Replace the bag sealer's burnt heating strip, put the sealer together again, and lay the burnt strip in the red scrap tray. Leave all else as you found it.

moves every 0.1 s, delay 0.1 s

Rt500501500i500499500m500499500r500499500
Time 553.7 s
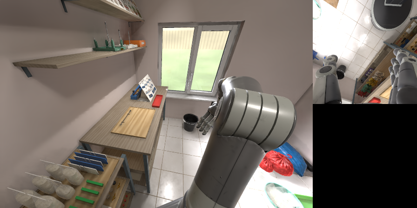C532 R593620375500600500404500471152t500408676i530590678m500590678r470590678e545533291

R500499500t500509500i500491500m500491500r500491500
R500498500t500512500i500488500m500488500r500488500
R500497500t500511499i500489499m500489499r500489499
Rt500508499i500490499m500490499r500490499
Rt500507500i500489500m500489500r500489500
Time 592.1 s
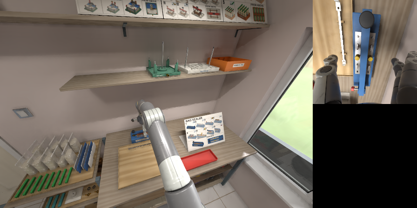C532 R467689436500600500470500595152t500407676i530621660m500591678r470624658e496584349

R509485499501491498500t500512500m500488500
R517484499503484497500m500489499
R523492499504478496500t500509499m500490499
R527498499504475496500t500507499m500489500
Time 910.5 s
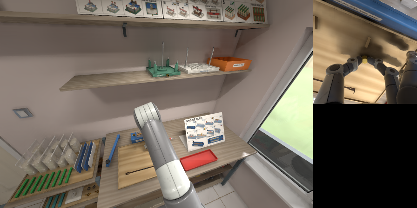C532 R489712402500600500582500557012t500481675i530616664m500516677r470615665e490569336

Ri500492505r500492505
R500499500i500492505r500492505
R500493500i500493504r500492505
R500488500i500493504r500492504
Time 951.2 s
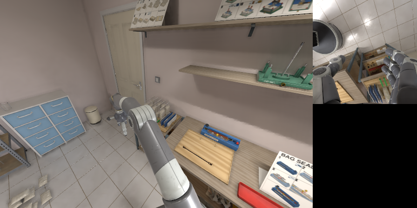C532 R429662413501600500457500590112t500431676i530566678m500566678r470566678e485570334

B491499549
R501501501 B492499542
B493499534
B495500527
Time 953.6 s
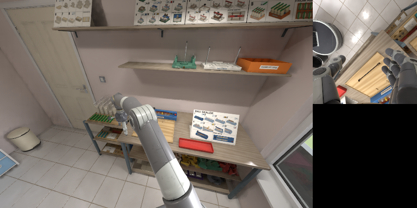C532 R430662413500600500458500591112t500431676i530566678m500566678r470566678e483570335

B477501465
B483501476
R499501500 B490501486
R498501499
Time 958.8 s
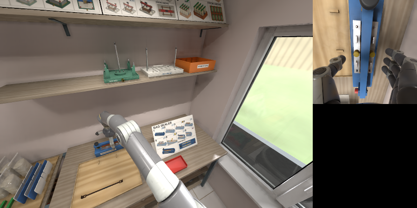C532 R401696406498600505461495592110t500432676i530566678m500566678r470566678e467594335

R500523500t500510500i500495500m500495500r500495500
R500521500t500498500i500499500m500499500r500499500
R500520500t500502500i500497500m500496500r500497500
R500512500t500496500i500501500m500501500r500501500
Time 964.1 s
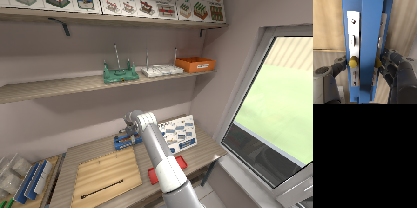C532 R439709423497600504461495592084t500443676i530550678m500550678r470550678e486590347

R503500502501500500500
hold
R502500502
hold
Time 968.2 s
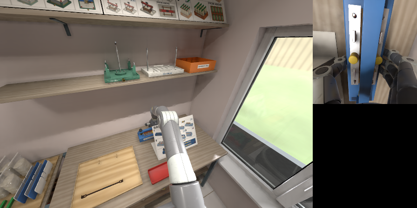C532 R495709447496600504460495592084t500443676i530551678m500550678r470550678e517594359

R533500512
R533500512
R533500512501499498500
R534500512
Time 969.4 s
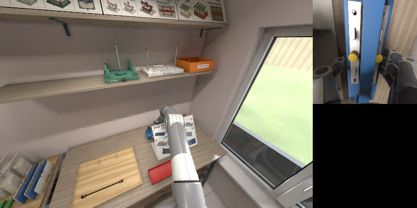C532 R515709455496600504459495591084t500443676i530551678m500550678r470550678e526602362

R508500501501500499500
hold
hold
R504500501
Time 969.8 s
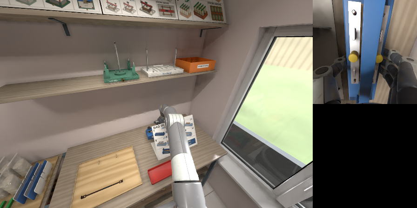C532 R515709455496600504459495591084t500444676i530551678m500551678r470550678e526601361

R501500500t500522498i500486499m500486499r500487499
Rt500508500i500495500m500495500r500496500
R501500500t500499500i500501500m500501500r500501500
Rt500498500i500502500m500502500r500502500
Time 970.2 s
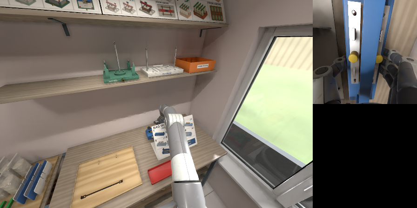C532 R515709455497600504459495591088t500441676i530553678m500553678r470552678e525601361

Rt500497500i500503500m500503500r500503500
Rt500496500i500504500m500504500r500504500
Rt500488500i500513500m500513500r500513500
Rt500491500i500511500
R500500500t500495500m500508500
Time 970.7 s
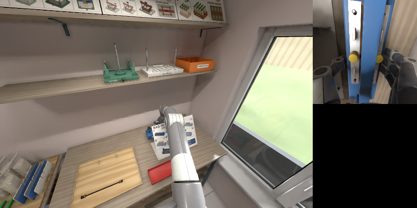C532 R515709455497600505459494591103t500435676i530561678m500561678r470560678e525601361

hold
hold
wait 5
R500498500
R500489500
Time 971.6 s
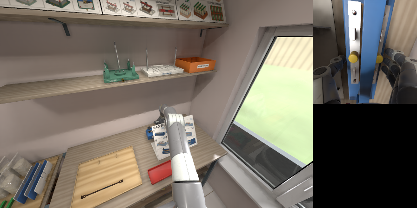C532 R515709455497600505459494591109t500433676i530565678m500565678r470565678e525600361

R501480500t500499500i500501500m500501500r500501500
R504477501501500498500
R507480502502500496500
R510483504503501493500t500499500i500501500
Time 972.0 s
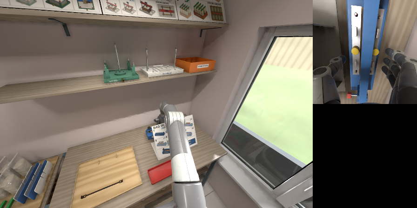C532 R516701455499600506459494591110t500432676i530566678m500566678r470566678e525596360

R514486506505501491500
R513490506505501492500
R511492505503501493500
R505496503
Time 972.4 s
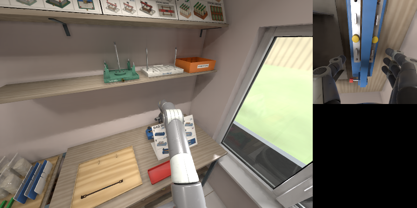C532 R522695458510599512460493591111t500432676i530566678m500566678r470566678e522591358

hold
R501500499
hold
hold
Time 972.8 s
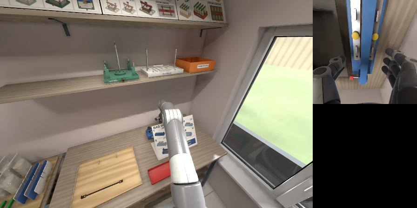C532 R523694458512598513460493591111t500432676i530566678m500566678r470566678e521590357

hold
R505500502503500496500
R510500503505500491500
R513500504505499489500
R514501504506499488500e488496497
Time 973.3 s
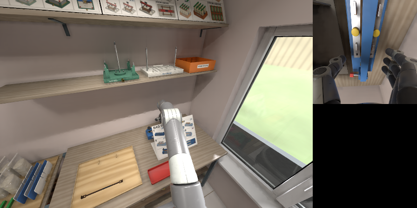C532 R525694459519597517459492591111t500432676i530566678m500566678r470566678e518589357

R517501505507499488500
R517500505506500489500
R517500506504500492500
R518502507503499494500
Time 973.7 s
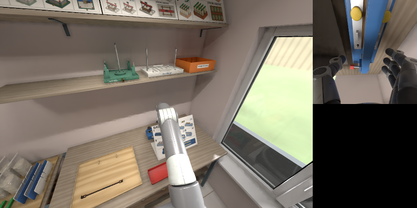C532 R533694461535590525457491590111t500432676i530566678m500566678r470566678e513588355

R518502507
R515502506501500499500
R514502507
R514502506
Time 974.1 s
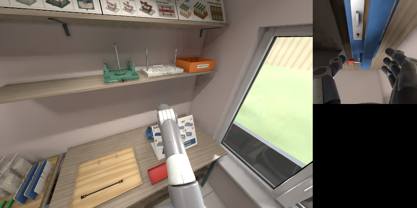C532 R541695465539588528456491589111t500432676i530566678m500566678r470566678e515591357

R508501503
R502500501
hold
hold
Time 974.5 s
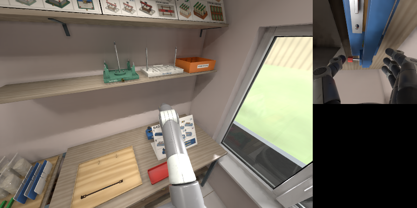C532 R544696466539588528456491589111t500432676i530566678m500566678r470566678e516592358

hold
R499500504
R497499507499500501500
R497500507
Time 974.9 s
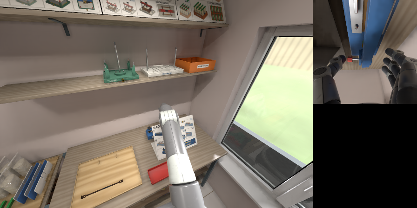C532 R544696467539587528456491589111t500432676i530566678m500566678r470566678e516593358

R498500506
R498500505
R498499505
R498499505
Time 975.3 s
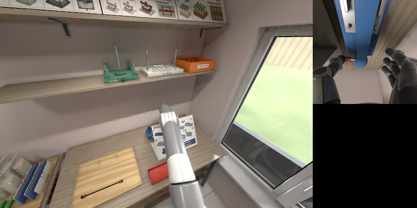C532 R543696470539588527456491590111t500432676i530566678m500566678r470566678e517597359

R498499505
R498499505
R498500504
R498500503
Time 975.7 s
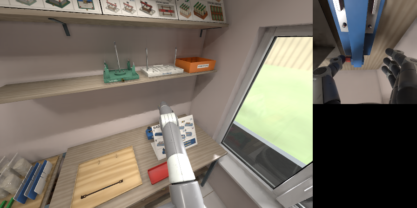C532 R542695472539588527456491590111t500432676i530566678m500566678r470566678e517600360

hold
hold
hold
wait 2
R502500496
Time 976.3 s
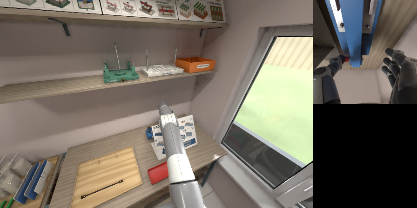C532 R542695472539588527456491590112t500431676i530566678m500566678r470566678e517601361

R503498492t500501500
R500491492
R496483495
R492479495
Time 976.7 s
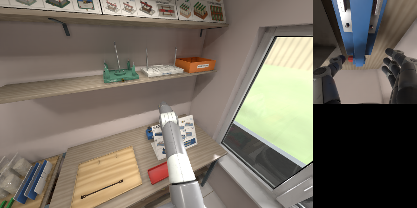C532 R542694470539588528456491589111t500431676i530566678m500566678r470566678e517596359

R489477495499500501500
R486476493497501503500
R483477492496501505500
R484479494496501505500
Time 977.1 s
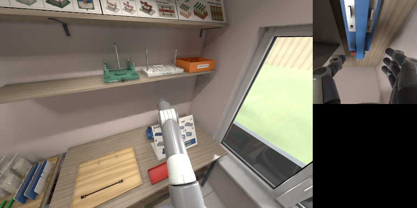C532 R537684468537589526457492590111t500431676i530566678m500566678r470566678e515589356

R487484494496501504500
R492491497
hold
hold
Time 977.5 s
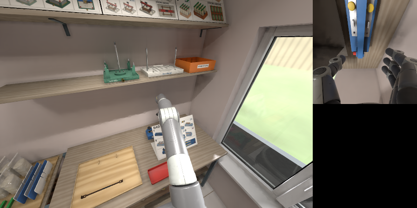C532 R531677465532592522458493591111t500431676i530566678m500566678r470566678e515587355

hold
R500500499m500501500r500501500
Rt500496501i500509500m500504500r500510500
Rt500488502i500523497m500512501r500524497
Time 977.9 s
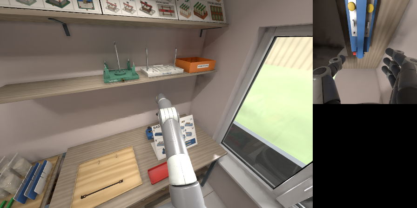C532 R531677465532592521458494591111t500431676i530566678m500566678r470566678e515587355

Rt500483502i500539491m500519501r500539490
Rt500481499i500548479m500519499r500544483
Ri500534482m500512499r500534482
Ri500518488
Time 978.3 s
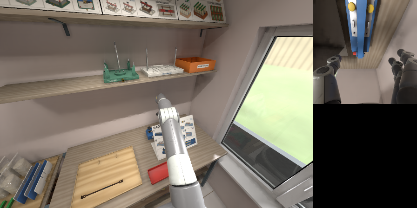C532 R531677465532592521458494591147t500415678i530606670m500585679r470606670e515587355

Rr500506494
Rt500498500i500503498r500505496
R498500499500501501500t500504500i500501499m500496500
R486499494499502502500t500512500m500488500
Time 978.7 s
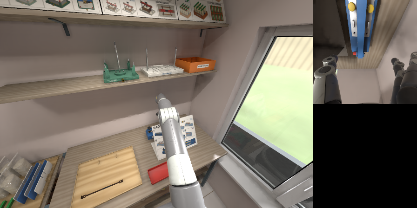C532 R531677465532592521458494591152t500408676i530624657m500591678r470620661e515587355

R473497489498503502500r500503497
R466496486498503503500t500510499m500490499
R465496486498503503500t500508499m500490499
R466497485497504504500t500507500m500489500
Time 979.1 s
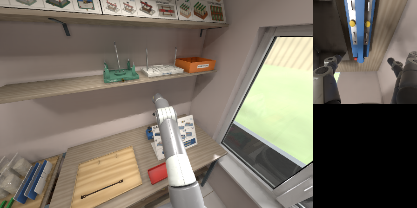C532 R521676461529594518462494592134t500420676i530621660m500578678r470622660e512584353

R465497485497504504500t500506500m500488500
R465497486497504504500t500507500m500488500
R465497485497504504500t500507500m500488500
R465497485497504504500t500508500m500488500
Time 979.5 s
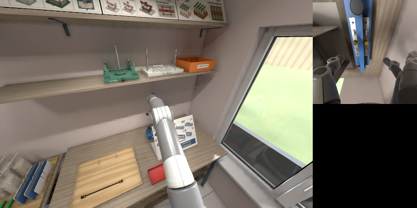C532 R505675454525596513468495595112t500428676i530621660m500563678r470621660e506583351

R464496485498503503500t500508499m500488500
R465496486498503503500t500509499m500488496
R465497485498504504500t500509500m500488491
R466498484498505504500t500509500m500487484
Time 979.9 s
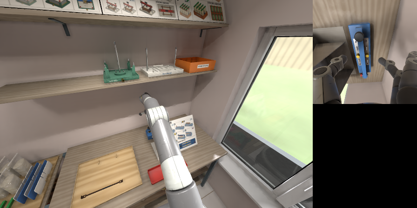C532 R489673447520597509473497596088t500437676i530621660m500548677r470621660e500581349

R467498482498505504500t500510500m500488486
R469499480498506504500t500510500m500489491
R470500478498508504500t500511494m500490497
R473501476498509504500t500512488m500488499
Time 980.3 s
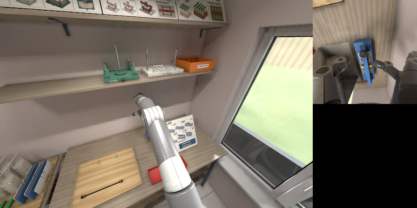C532 R474672439515599505482498598061t500447676i530621660m500532661r470621660e495579346

R475503474498510504500t500512485m500490500
R477504472499512504500t500513487m500495500
R479504471500513503500t500510492m500497500
R483505470500514503500t500507497m500498500
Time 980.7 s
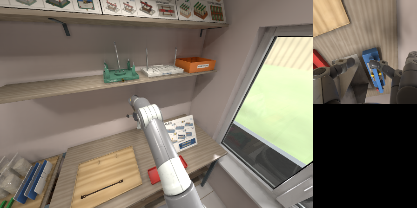C532 R463674427510600501498499600034t500463661i530621660m500520660r470621660e492573340

R485506468499514503500t500505500
R488507468499515503500t500505501
R489507467500515502500t500507500
R490507467501515502500t500506500
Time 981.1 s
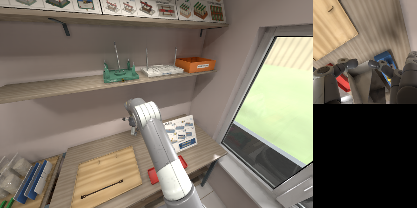C532 R456677414506600499521500598024t500471658i530621660m500519660r470621660e490566333

R491508467501515502500t500505500
R492508468500514501500t500500499m500499500
R492508468500513501500t500502498i500502498m500496498r500502498
R492508468501513501500t500503500i500503497m500501500r500504496
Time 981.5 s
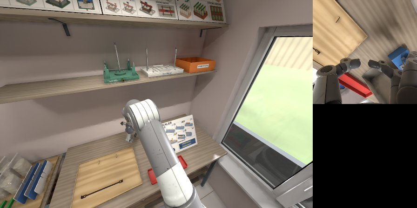C532 R451680399503600500543499590018t500477658i530621660m500518660r470621660e487559325

R492508469501513500500t500502500i500503497m500498499r500503497
R493509469501512500500t500502501i500504496m500502501r500505496
R493509470502511500500i500503497
R494509470502511500500
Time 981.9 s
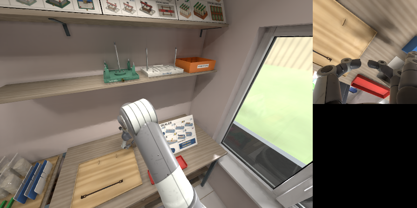C532 R448684385502600501560498580015t500479658i530620661m500517659r470621661e485554316

R494508470501510499500i500503497
R494509470501510499500i500503497
R494509471501509499500i500503497
R495509471501509498500i500507494
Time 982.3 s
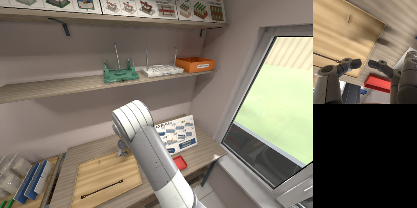C532 R445688371503600503573496569016t500479658i530618663m500518660r470625657e482551308

R495509472501509498500
R495509472501508498500i500508493e493498486
R495509472501508498500i500503497
R495510472501509499500
